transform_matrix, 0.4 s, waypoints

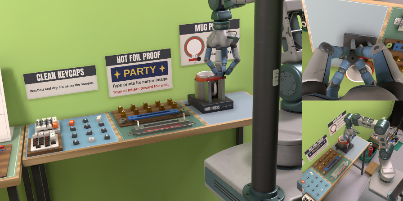R 533 -122 1003, 0 0 -100, 72 70 0, 24, tips 0 -22 156, 22 0 157, 0 21 156, -21 0 156. Camera -628 640 1351, 88 -35 -31, -39 -92 -7
matrix: -0.699 0.715 0.001 0.533 0.715 0.699 -0.002 -0.122 -0.002 -0.001 -1.000 1.003; gripper: 0.024; thumb: 0.000 -0.022 0.156; index: 0.022 0.000 0.157; middle: 0.000 0.021 0.156; ring: -0.021 0.000 0.156

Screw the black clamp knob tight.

matrix: 0.113 0.994 -0.001 0.533 0.994 -0.113 -0.003 -0.122 -0.003 -0.001 -1.000 1.004; gripper: 0.009; thumb: 0.000 -0.015 0.154; index: 0.008 0.000 0.150; middle: 0.000 0.010 0.150; ring: -0.010 0.000 0.151
